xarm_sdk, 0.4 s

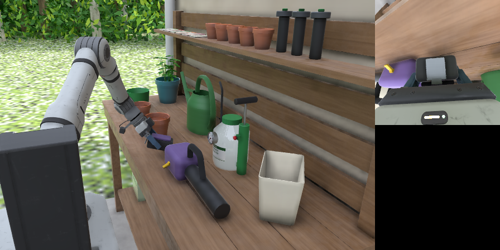R 521 -415 68, -29 -57 -77, 93 -35 -9, 75. Camera -747 -55 637, 87 -34 -35, -37 -93 0
arm.set_servo_cartesian([521.2, -414.6, 67.6, -173.5, 39.2, 73.5])
arm.set_gripper_position(579)

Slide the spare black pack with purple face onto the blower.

arm.set_servo_cartesian([529.7, -415.2, 80.2, -170.4, 18.3, 64.2])
arm.set_gripper_position(502)
